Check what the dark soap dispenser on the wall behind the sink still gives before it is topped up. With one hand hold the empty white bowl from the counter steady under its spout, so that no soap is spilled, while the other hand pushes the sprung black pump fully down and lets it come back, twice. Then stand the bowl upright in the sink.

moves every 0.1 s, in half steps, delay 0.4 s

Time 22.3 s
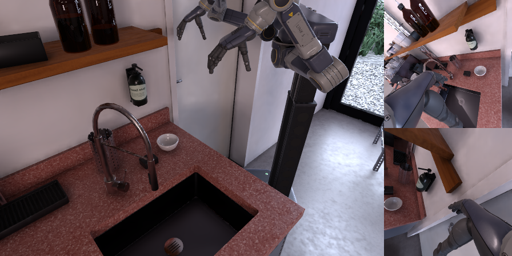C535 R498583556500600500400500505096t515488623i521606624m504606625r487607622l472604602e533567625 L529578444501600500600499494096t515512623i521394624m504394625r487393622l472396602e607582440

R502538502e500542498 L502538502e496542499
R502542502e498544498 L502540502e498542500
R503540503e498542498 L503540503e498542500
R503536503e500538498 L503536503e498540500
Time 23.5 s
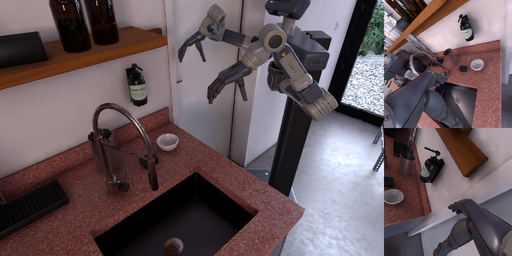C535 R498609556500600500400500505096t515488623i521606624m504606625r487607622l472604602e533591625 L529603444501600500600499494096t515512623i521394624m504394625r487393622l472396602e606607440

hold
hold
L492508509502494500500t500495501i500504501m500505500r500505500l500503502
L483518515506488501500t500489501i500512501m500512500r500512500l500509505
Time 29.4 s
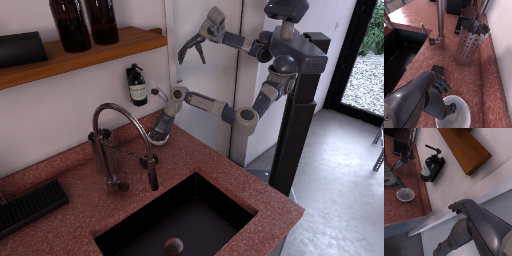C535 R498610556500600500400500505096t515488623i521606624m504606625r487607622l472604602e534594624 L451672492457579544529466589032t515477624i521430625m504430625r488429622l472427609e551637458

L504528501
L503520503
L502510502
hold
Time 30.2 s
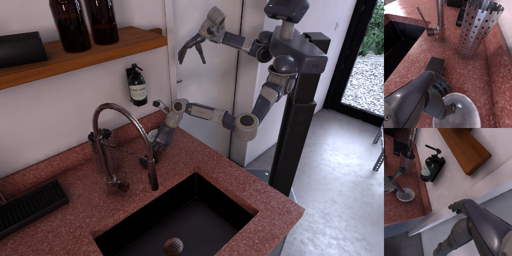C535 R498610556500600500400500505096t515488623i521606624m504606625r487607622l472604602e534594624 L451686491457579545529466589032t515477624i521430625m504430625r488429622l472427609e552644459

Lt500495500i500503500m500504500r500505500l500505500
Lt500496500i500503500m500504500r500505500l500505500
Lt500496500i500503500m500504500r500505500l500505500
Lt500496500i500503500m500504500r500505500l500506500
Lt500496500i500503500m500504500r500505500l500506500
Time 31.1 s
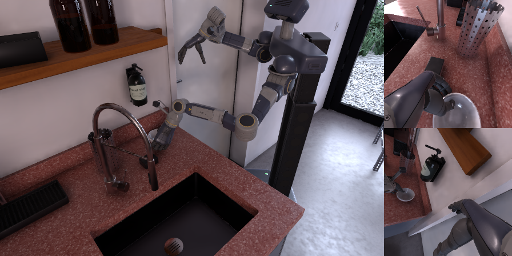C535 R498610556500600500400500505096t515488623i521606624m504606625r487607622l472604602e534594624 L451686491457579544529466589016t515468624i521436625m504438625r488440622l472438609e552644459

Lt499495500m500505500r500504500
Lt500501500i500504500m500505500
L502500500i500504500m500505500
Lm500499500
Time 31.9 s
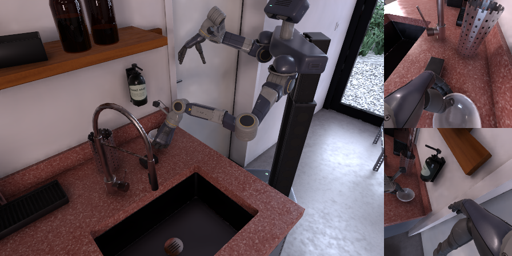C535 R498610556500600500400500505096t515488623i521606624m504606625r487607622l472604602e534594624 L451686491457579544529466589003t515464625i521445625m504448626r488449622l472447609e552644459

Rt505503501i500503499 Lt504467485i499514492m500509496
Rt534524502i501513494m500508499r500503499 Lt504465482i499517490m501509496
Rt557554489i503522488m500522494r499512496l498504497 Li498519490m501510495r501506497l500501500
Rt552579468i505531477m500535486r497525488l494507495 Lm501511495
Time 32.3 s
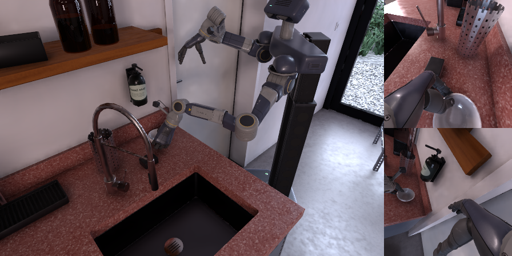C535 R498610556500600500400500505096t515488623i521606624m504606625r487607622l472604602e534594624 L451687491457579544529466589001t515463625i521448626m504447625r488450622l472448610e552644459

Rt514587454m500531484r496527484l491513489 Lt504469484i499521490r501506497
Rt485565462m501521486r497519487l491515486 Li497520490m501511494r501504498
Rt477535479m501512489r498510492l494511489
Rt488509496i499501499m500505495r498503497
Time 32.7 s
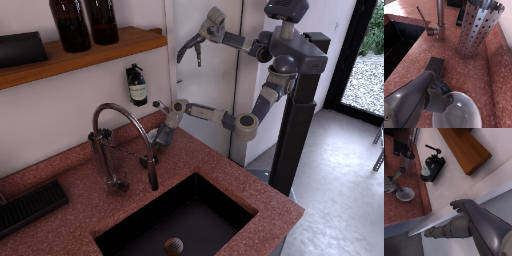C535 R498610556500600500400500505075t573538613i524627613m504629619r486620617l470606601e534594624 L451687491457579544529466589000t516459624i522446625m504448625r487452621l473450609e552644459

Rt496494506i494480515m499483512r498499500l498502498
Rt494479512i491447525m499428519r501457515l501481511
Rt484466511i493423519m501399486r504415497l509440509
Rt472457501i498434505m503420456r506414461l515424480
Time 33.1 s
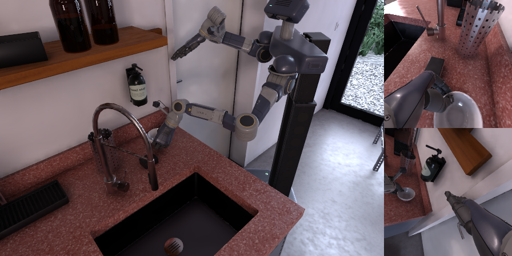C535 R498610556500600500400500505028t560601575i526638604m505651604r485636607l462618592e534594624 L451687491457579544529466589000t516459624i521446625m504448625r488453621l473450609e552644459

Rt471462493i500462496m502465455r504451446l513447457
Rt482477496i501486497l508481465
Rt491491496i500495498m500499494l503498486 Lt502468483m501511494r500502499
Rt496498498i501495498m500500497r500500497l501500495
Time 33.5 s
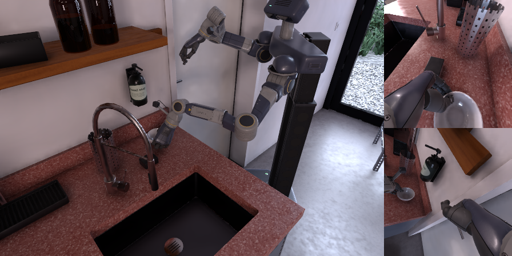C535 R498610556500600500400500506000t547576588i516573629m505560609r488568615l467574605e534594624 L451687491457579544529466589000t516459624i521446625m504448625r488453621l473450609e552644459

R500498498502498502500t497498499i500498500l500501496 L502488502
R500494492503496507500t498498499i500499500m500500499 L503472503
R495490483505492513500i500499500l500500499 L504452501500502500500
R493488476508488520500i500501500 L503432497e491464494
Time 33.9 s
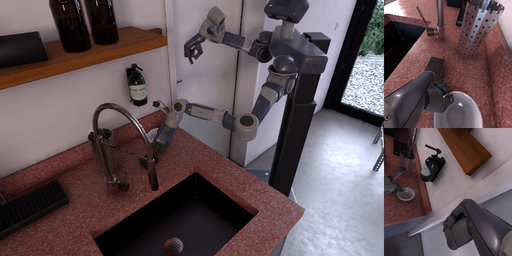C535 R498610556500600500400500505000t523546582i517548624m506543576r490540567l477538563e534594624 L451687491457579544529466589000t516459624i520446625m502449624r488453621l473450609e552644459

R491486467509484524500e498506473 L504414491500504498500e491454492
R487484465510484529500e496512469 L503402484498508498500e491448494
R486484462512482529500 L503398478499512496500e493450494
R486484460512482529500 L504398472499514496500m504512494r501501500e495446495
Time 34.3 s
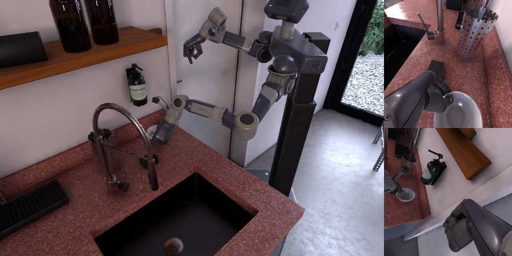C535 R496608552491600504400491499000t521544581i518546624m506544574r490540566l477539560e534593622 L451678491457579544530466589000t516459624i520446625m501449624r487453621l473450609e551639458

R486484462512482531500 L506404471499514496500e495446497
R485486464512482531500e496514481 L506410471499514496500e496450499
R482486468512482529500e494520482 L500420482498512498500t501469484m499511494r500502499e488456508
R480486469512482529500 L489430496498510498500e480460518
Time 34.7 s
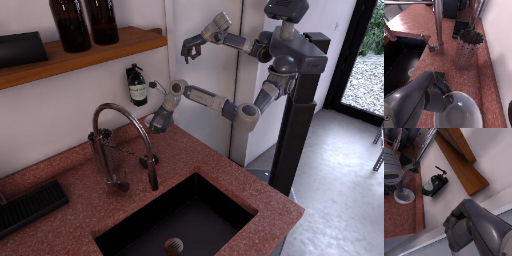C535 R492606545473596510404474487000t521544580i517548624m506544574r490540566l478539560e534594617 L451659487462580546535466587000t516459624i520446625m502449624r487453621l473450609e551631457

R475486472512482529500 L481448510498508498500e474468525
R474484476512480531500 L479462522e474474527
R474486478512480531500 L480476524m497512493
R472486480512482529500 L485486521
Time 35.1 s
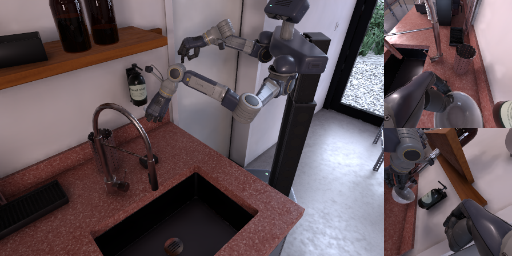C535 R486602536448584515417454469000t521544580i517548624m506544574r490540566l478539560e534595612 L451640481470582549543466584000t516460624i521446625m507448625r488453621l473450609e548618458

R467486481510482529500 L491492514
R465486482510482529500
R462488486512482529500 Lm504512493
R460488485512482531500
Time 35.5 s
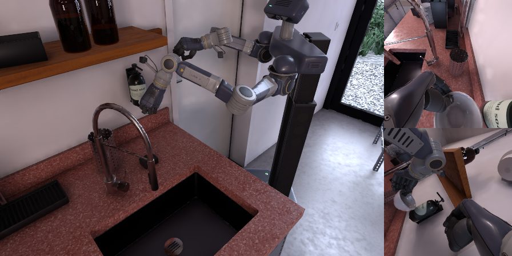C535 R478598530429569514434442453000t521544580i517548624m506544574r490540566l478539560e533595613 L446634486471582549544466583000t515460624i520446625m501449624r488453621l473450609e544613463

R456488487512482531500e496510511
R448488485512482529500e496510509
R439490481511482527500e495518497
R429494477509484524500e495524485
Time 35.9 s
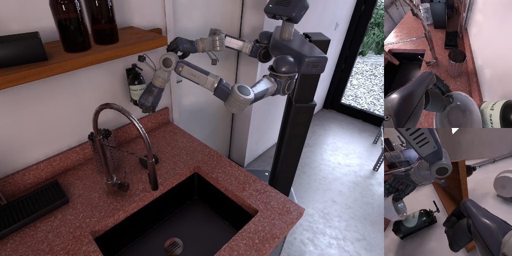C535 R469595526414550509455435439000t521544580i517548624m506544574r490540566l478539560e532598616 L446634486471582549544466583000t515460624i520446625m501449624r488453621l473450609e543613463

R430498475506486520500e496526472
R436502476504492511500 Lt501469484m504513492
R445504480501496506500
R455502482
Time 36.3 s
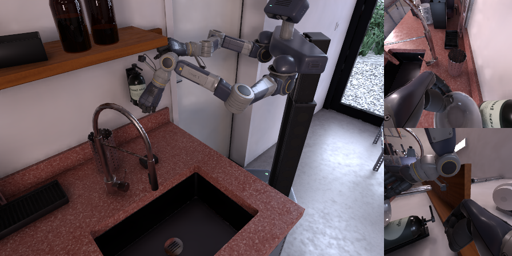C535 R454592522405532502477434429000t521544580i517548624m506544574r490540566l478539560e532600615 L446634487471582549544466583000t515460624i520446625m501449624r488453621l473450609e543613463

R464502486
R475502493
R486500497500500500500
hold
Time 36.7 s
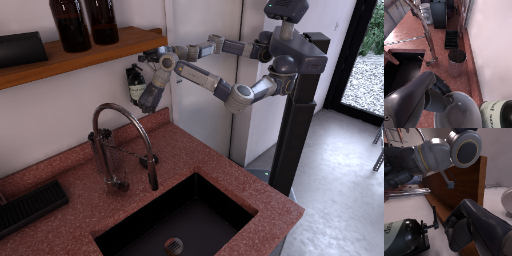C535 R441593516404526499483435426000t521544580i517548624m506544574r490540566l478539560e531605607 L446634486471582549544466583000t515460624i520446625m502449624r488453621l473450609e543613463

hold
hold
hold
Lm504514491r500501500
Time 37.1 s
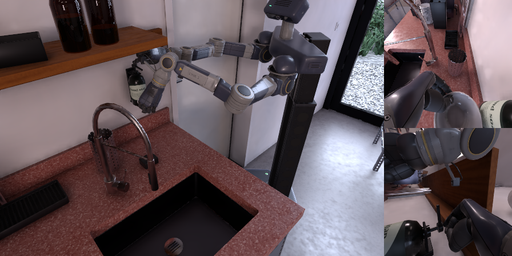C535 R436594515404527498483435426000t521544580i517548624m506544574r490540566l478539560e532606602 L446634486471582549544466583000t515460624i520446625m502449624r488453621l473450609e543613463

hold
R505496505
R507496506 Lt500469484r500499500
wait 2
Lr500501500
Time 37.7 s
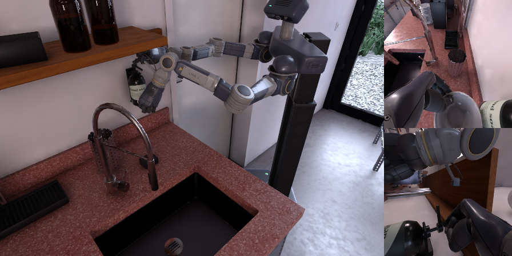C535 R436594515404526498483435426000t521544580i517548624m506544574r490540566l478539560e532606602 L446634486471582549544466583000t515460624i520446625m502449624r487454621l473450609e543613463

hold
R503504503
R503514503
R502524502
R502528502
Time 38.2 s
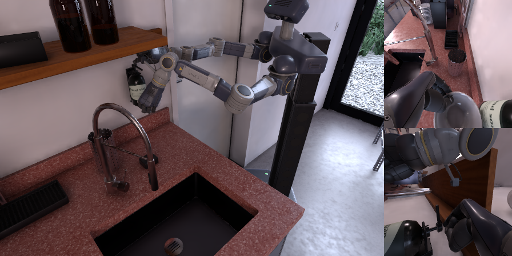C535 R437594515404526498483435426000t521544580i517548624m506544574r490540566l478539560e532606603 L446634486471582549544466583000t515460624i520446625m503449624r487453621l473450609e543613463

R502536502
R500542500i501495499e498520500
R498544498e498518498
R497542497i502488496
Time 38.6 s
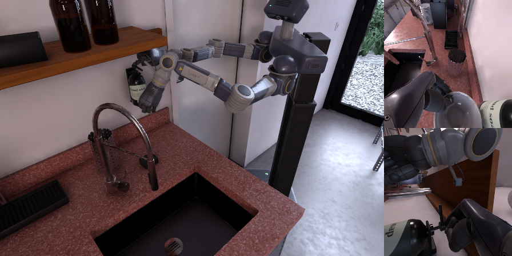C535 R437596515403526499483434426000t521544580i517551625m506544574r490540566l478539560e532608603 L446634487471582549544466583000t515460624i520446625m503449624r487453621l473450609e543613463

R495538495i502487496
Ri503484495
Ri503481495
Ri504479494
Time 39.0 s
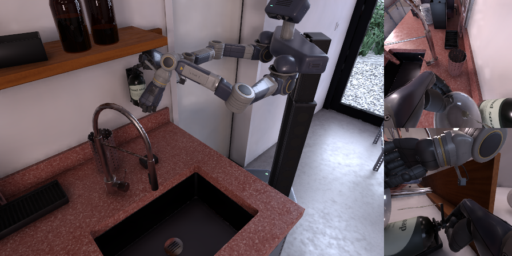C535 R438601516403525499484434427000t521544580i516558627m506544574r490540566l478539560e531611604 L446633487471582549544466583000t515460624i520446625m503449624r487453621l473450609e543613463

Ri504478493
R491528492i504477493
R491516492i504476492
R493502492i504475491 Lt499469484i499519491m503515491
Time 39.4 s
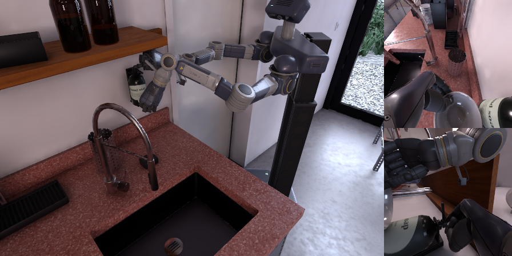C535 R438601517403524499484433427000t521544580i515561628m506544574r490540566l478539560e531612604 L446633487471582549544466583000t515460624i520446625m503449624r487453621l473450609e543613464

R495484495i504476491
R498470498
R502468500i501483492
R503472503
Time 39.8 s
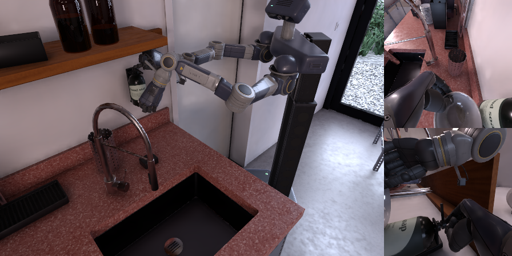C535 R438600516403525498484433427000t521544580i516555627m506544574r490540566l478539560e531611603 L446634487471582549544466583000t515460624i520446625m503449624r487453621l473450609e543613464

R505484507 L505494503
R505492507
Ri501496498
R503500503i500499500
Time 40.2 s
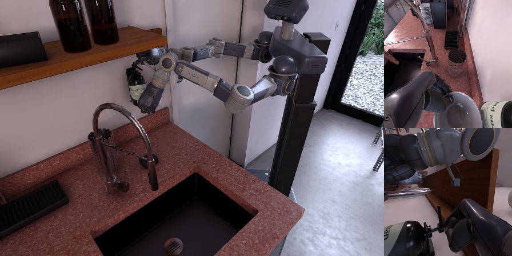C535 R436594514404526498483434426000t521544580i519541622m506544574r490540566l478539560e532607602 L445634486471582549544466583000t515460624i521446625m503449624r487453622l473450609e543613463

R503510503i499507503
R503520503i499507503
R503530503i499506503e498516502 L503498505
R502538500i498506503e497518497
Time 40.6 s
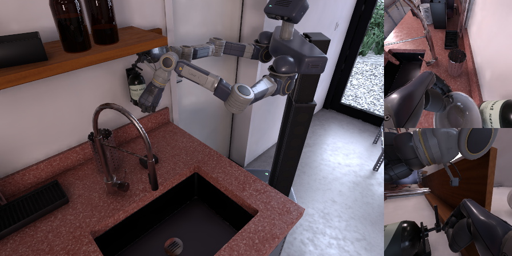C535 R436593515404527498483435426000t521544580i519536619m506544574r490540566l478539560e532606602 L446634487471582549544466583000t515460624i521446625m503449624r487453622l473450609e543613463

R498544500e497524497 L500500502
R497548497i499501500
R497548497
R495544495
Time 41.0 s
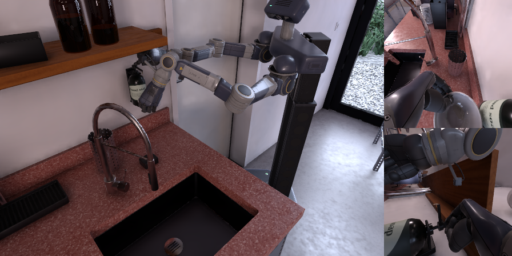C535 R437596516403526499483434426000t521544580i518546624m506544574r490540566l478539560e532607603 L446633487471582549544466583000t515460624i521446625m503449624r487453622l473450609e543613463

R493540492i501494498
Ri501493498
R490536488i501491498
Ri501489497
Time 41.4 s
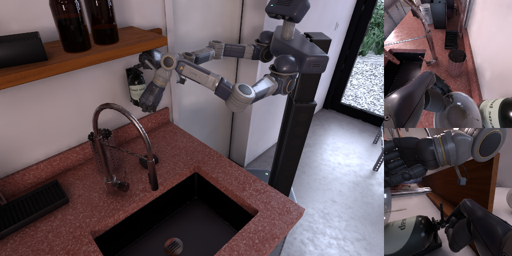C535 R438601517403524499484434427000t521544580i516556627m506544574r490540566l478539560e531611604 L446633487471582549544466583000t515460624i521446625m503449624r487453622l473450609e543613464

Ri502487497
R490524488i502484496
R490510488i503482495
R490492488i503483495
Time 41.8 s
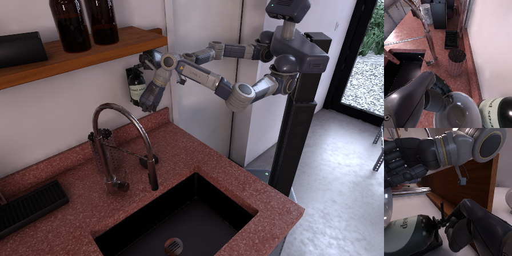C535 R438601517403524499484433427000t521544580i515560627m506544574r490540566l478539560e531612604 L446633487471582549544466583000t515460624i521446625m503449624r487453622l473450609e543613464

R494476491i503485495
R497470495i503485494
R500470498
R513478505i501490496e503480507 L504496501
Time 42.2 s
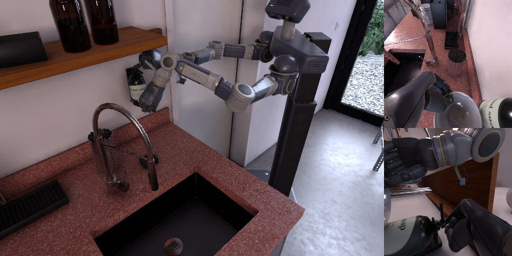C535 R438600516403525499484434427000t521544580i516553626m506544574r490540566l478539560e531611604 L446634487471582549544466583000t515460624i521446625m503449624r487453622l473450609e543613464

R530488514i499494497e497484526 L506496501
R548490524i499494497e493488543 L513498495
R565492530i496496498e494488556 L524502485
R580492535i497504502e497484563 L538510465500498498500
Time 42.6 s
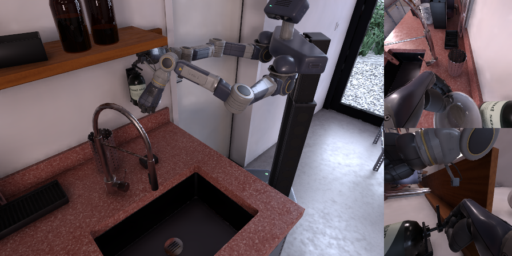C535 R437593515404527498483435426000t521544580i521540622m506544574r490540566l478539560e532606603 L445634486471582549544466583000t515460624i521446625m503449624r487453622l473450609e543613463

R590494538i499506502e501482564 L550516449500496498500
R592492538i499505502e504482558 L555526434500494498500
R588492537i499504502e506482550 L555534424500494498500
R576494535i500502501e506484538 L550540419500492498500
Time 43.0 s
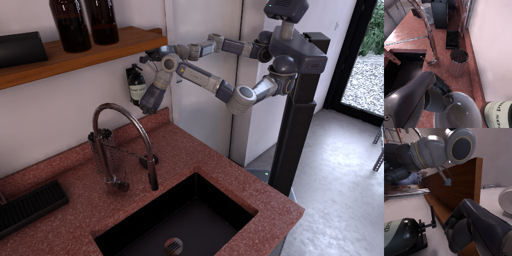C535 R450592521404526498484434426000t521543581i518542622m506544574r490540566l478539560e531602615 L449635482471583549544466583000t515460624i521446625m503449624r487453622l473450609e547615459

R563496530i500502501e508484530 L546546418500492498500
R548496523 L544550419499490496500
R535496518 L544548419499490496500
R520496510 L544546417498490498500e545526483
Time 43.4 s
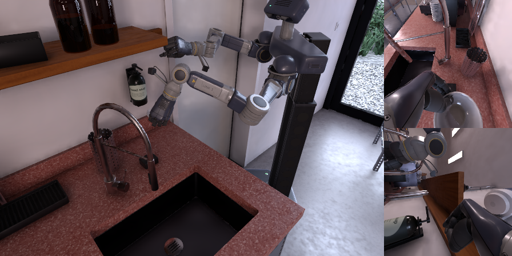C535 R468591528403526498484434426000t521544580i517547624m506544574r490540566l478539560e533598627 L460642465470583547539466585000t515460624i521446625m503449624r487453622l473450609e558621450

L544546417498490498500e544520485
L544546419498490498500e541520488
R503498503 L544546419500490498500
L544550419500490498500
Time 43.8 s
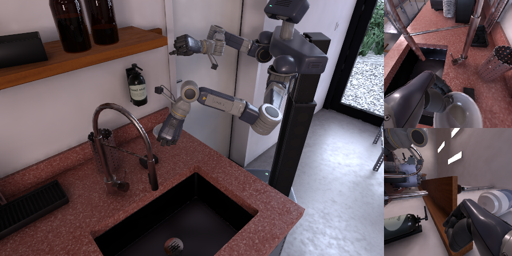C535 R476590531404526498483434426000t521544580i518547624m506544574r490540566l478539560e534596631 L468652449469584545533465588000t515460624i521446625m503449624r487453622l473450609e566626446

L541554421498492498500
L538562428498492498500
L534570436498490498500e516528503
L530580447498490498500e509528504
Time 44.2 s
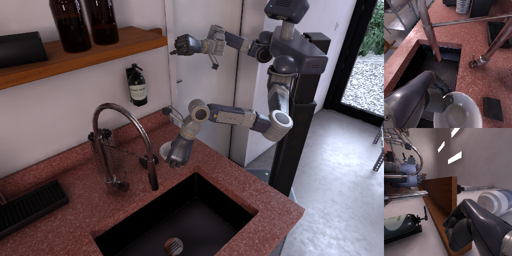C535 R476590531404526498483435426000t521544580i518547624m506544574r490540566l478539560e534596631 L476663430467584542526465590000t515460624i521446625m503449624r487453622l473450609e576631443

L523588458498490498500e502532509
L513596476500492498500e495538513
L506600491500494498500t498470485i498518491m502515490r501502499e488540516
L502602500498494498500e486542519
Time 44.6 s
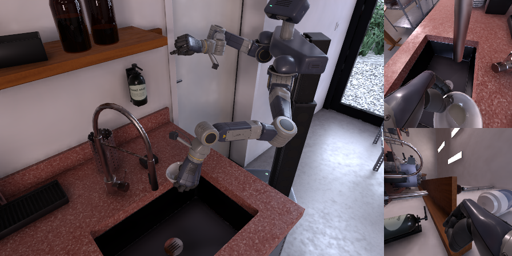C535 R476590531404526498483435426000t521544580i518547624m506544574r490540566l478539560e534596631 L483678414466585539519465592000t515460624i521446625m503449624r487453622l473450609e581638443

L499598506e481540521
L496590507500496500500t499468484i496516492m501515491r501504498e479534522
L498584508500496500500e477530522
L501576506e475526521
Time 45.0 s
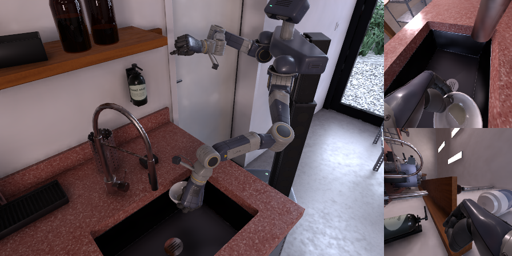C535 R476590531404527498483435426000t521544580i518547624m506544574r490540566l478539560e534596631 L485700409465586538514465593000t515460624i523447625m504449624r487453622l473450609e581646445

R503500503 L501568504498498500500i503514494m500513492r500502499
L501558504
L501550504500498500500
L502542502i500515493m499512492r500501500
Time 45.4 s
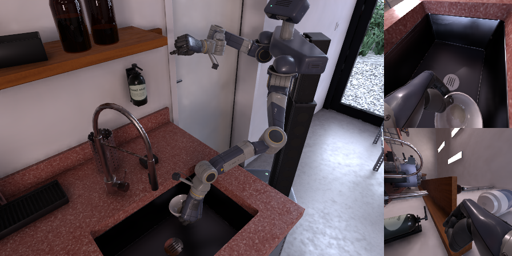C535 R476590531404526498483435426000t521544580i518547624m506544574r490540566l478539560e534596631 L484721410465586536511465593000t514461624i517448624m505449624r488454621l473450609e577654450

L503536503
L503526503
L503518503t503466482i503513494m498508497r501503498
L503510503
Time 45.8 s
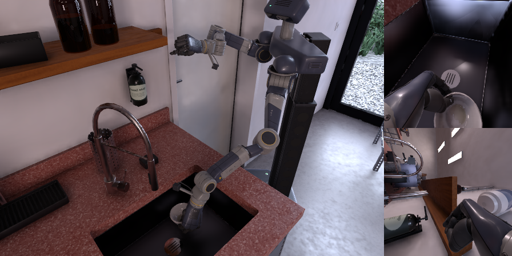C535 R476590531404526498483435426000t521544580i518547624m506544574r490540566l478539560e534596631 L484734410464586536510466593000t514461624i520448625m506449624r487454621l473450609e573658454

Lm498510496r501503498
hold
Lt501468483m500512493r501504498
hold
